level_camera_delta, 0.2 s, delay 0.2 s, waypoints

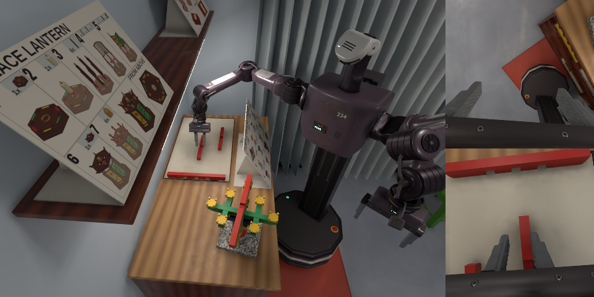R -152 909 982, -4 90 -43, -100 0 10, 30. L 413 627 324, 0 100 -1, -70 1 71, 110. Base. Camera 1806, -2 69 72, 100 3 0

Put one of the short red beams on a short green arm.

R493521529501501500500 L500500500500500500500 B500500500
